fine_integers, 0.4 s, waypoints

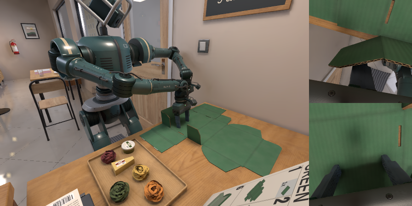R 424 182 816, 15 1 -99, 3 -100 0, 80. L 305 399 830, 2 12 -99, -9 -99 -12, 0. Base. Camera 797 -419 1235, -64 65 -40, 72 69 -2
42395,18188,81598,-31288,-505,-2288,7950,30478,39925,83036,-30157,1402,-201,0,0,0,0

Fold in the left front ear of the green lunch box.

42465,18124,80423,-31205,-501,-2249,7949,33119,41964,82837,-30196,1338,-140,0,4,-3,-1
